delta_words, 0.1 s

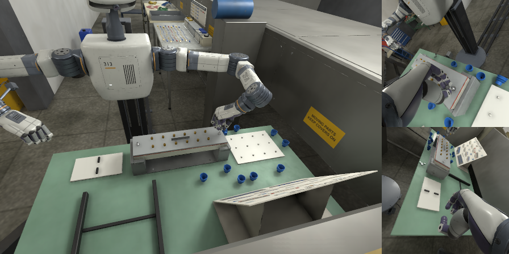R -521 516 485, 0 100 0, 99 0 -11, 10, tips 18 29 106, 18 65 108, 7 44 74, -10 40 66, -22 39 59. L 162 533 626, 0 100 0, 96 0 -28, 7, tips 15 -34 124, 24 -57 125, 6 -56 125, -10 -43 56, -22 -42 51. Base. Camera 690, 3 65 76, 100 -5 0

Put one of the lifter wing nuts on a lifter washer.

R right 0 close 1i500500500m500499499r500500500l501500500 L left 1 down 2 tipaway 0 close 7t501491497i499506498m500503499r500500500l500500500
